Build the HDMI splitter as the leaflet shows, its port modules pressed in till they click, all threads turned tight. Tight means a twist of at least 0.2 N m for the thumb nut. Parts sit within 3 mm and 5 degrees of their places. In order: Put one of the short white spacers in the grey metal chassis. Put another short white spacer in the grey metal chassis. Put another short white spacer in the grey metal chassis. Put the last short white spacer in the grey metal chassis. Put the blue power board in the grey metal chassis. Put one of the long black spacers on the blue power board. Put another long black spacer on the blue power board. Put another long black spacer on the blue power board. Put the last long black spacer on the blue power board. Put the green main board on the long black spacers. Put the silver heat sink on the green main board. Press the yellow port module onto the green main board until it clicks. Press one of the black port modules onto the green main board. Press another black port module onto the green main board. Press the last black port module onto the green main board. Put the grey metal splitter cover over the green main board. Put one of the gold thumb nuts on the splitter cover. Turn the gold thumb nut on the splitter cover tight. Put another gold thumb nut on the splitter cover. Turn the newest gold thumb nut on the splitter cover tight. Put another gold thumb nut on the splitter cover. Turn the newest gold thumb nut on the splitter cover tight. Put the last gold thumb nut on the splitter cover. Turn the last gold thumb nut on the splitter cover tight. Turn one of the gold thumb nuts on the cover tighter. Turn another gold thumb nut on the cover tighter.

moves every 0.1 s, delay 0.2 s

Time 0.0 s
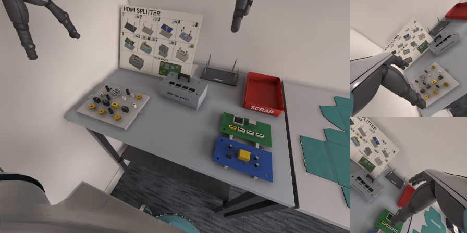C551 R536521338500600500537500593096t515488623i521606624m504606625e579498270 L430535337500600500463500407096t515512623i521394624m504394625e377533282 E522551

hold
R500497500 L500498500
R499491499e498502503 L500492499e500493500
R499483498e496501505 L499484499e500485499
R500477498e493496504 L499476499e499477498
R500476499e492491502 L500475499501500500500e499475498
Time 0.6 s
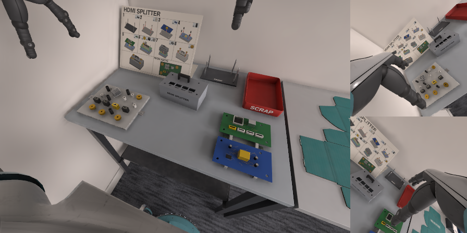C551 R536520339500600500537500593096t515488623i521606624m504606625e579500270 L430534337500600500463500407096t515512623i521394624m504394625e377534282 E522551

R500478500e493489500 L501478499e499476497
R500481501e494488499 L500480500e499477496
R500481500e494487499 L499481500e499477496
R500480500e494487499 L500481500e499477496
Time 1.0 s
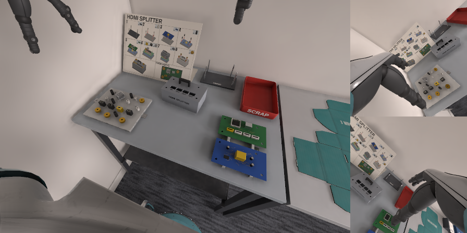C551 R538519341500600500537500593096t515488623i521606624m504606625e577504274 L431532340500600501463501407096t515512623i521394624m504394625e378531284 E522551

R500480501501500500500e494487499 L501480501e499476496
R500481501e494487499 L500481501e499476496
R500481500e494487499 L500480500e499475496
R500480500e492486500 L500479500e499474496
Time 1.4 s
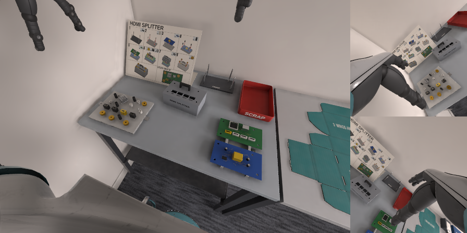C551 R539519344500600500537500593096t515488623i521606624m504606625e575507276 L432532343500600501463501407096t515512623i521394624m504394625e378530285 E522551

R500481501e492488500 L500481501e499474496
R500487501e494491501 L500486501499500500500e498478496
R501494501499500500500e494499502 L501493501e499487497
Re495504502 Le499497499
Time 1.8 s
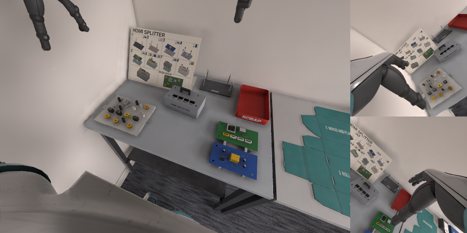C551 R540520347500600501537500593096t515488623i521606624m504606625e573512279 L433534346500600501463501407096t515512623i521394624m504394625e379530287 E522551

R500501501
hold
hold
hold
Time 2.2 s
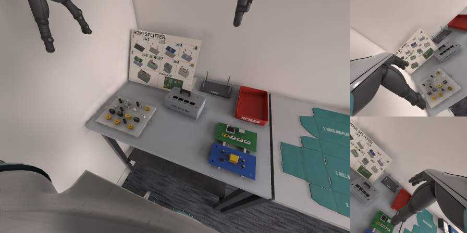C551 R540522348500600500537501593096t515488623i521606624m504606625e572515280 L434535347500600500463500407096t515512623i521394624m504394625e379529286 E522551

L499503501499499500500
L495516503496497502500
L490536504492494504500
L484558503487491507500
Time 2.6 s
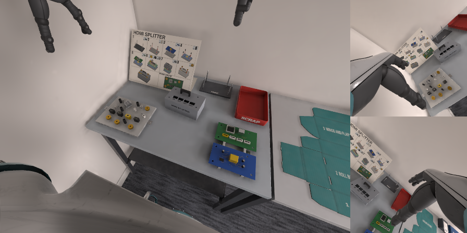C551 R540522348500600500537500593096t515488623i521606624m504606625e572515281 L433536347500600499464499407096t515512623i521394624m504394625e379529287 E522551

L477577499483488510500
L471592489479485513500e497529492
L466599475477484515500e497531487
L462600460477484518500e496531481
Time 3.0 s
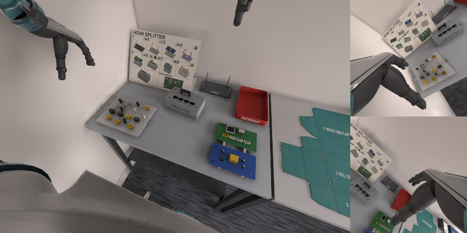C551 R540522348500600500537500593096t515488623i521606624m504606625e572515281 L427558347492598481476480405096t515512623i521394624m504394625e379537286 E522551

L461593447478486519500e496530476
L461582437479488519500e496526472
L465566434481490518500e496520471
L470550439484492516500e497514474
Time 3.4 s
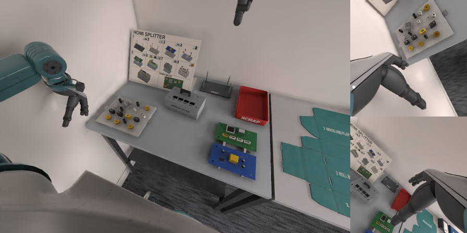C551 R540522348500600500537500593096t515488623i521606624m504606625e572514280 L409603326476579443510444418096t515512623i521394624m504394625e377550279 E522551

L477535449488495512500e498509478
L485521464492497508500
L493510481496499504500
hold
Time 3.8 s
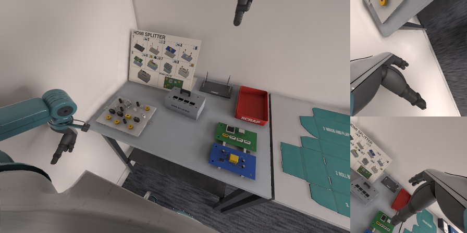C551 R540522348500600500537500593096t515488623i521606624m504606625e572514281 L397622302469559425531432434096t515512623i521394624m504394625e376557268 E522551

hold
L500499501500500500500
hold
L500501500
L499505499500499499500
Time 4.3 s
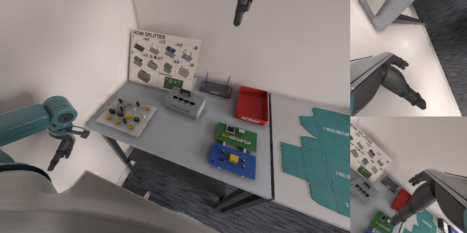C551 R540522348500600500537500593096t515488623i521606624m504606625e572515281 L396623299468557424533431435096t515512623i521394624m504394625e376557265 E522551

L497514497500499497500e502509492
L495527493501499495500e504516485
L494538488501498494500e505521476
L494549482502498493500e509526472
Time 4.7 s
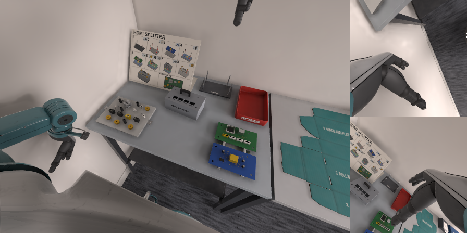C551 R540522348500600500537500593096t515488623i521606624m504606625e572515280 L395626298470557424532431435096t515512623i521394624m504394625e376559264 E522551

L495558476502499492500e514531467
L499565468501501491500e519534463
L506570460501504491500e525535461
L516573453501506491500e531535460
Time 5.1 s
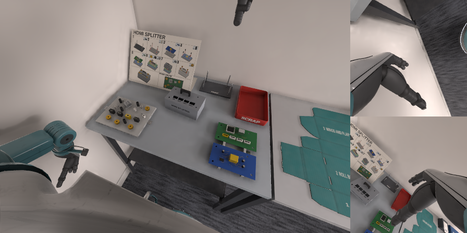C551 R540522348500600500537500593096t515488623i521606624m504606625e572514280 L393649290478561424525428435096t515512623i521394624m504394625e380569253 E522551

L526572447501508491500e536533461
L537568444500511490500e539530464
L546561444500513490500e542526467
L552552447500514490500e542522471
